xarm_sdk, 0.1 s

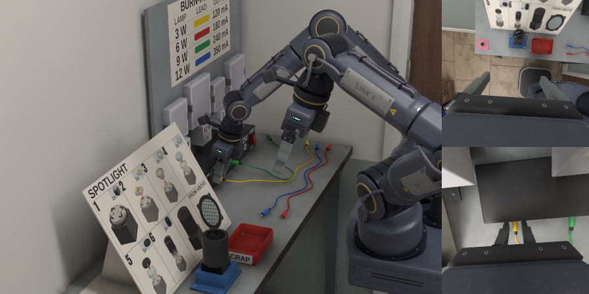R 583 -94 42, 25 0 -97, 0 -100 0, 26. L 236 344 341, 30 -1 -96, 0 -100 1, 110. Base. Camera -178 1613 926, 37 -84 -39, -92 -40 -2
right.set_servo_cartesian([583.3, -93.6, 42.2, -179.8, -14.3, -0.1])
right.set_gripper_position(198)
left.set_servo_cartesian([236.1, 343.8, 340.7, 179.7, -17.2, -0.1])
left.set_gripper_position(850)
base.move(0.0, 0.0, 0.0)

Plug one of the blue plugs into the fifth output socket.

right.set_servo_cartesian([578.9, -93.9, 49.4, -179.7, -14.3, -0.1])
left.set_servo_cartesian([236.3, 343.8, 340.7, 179.7, -17.2, -0.1])
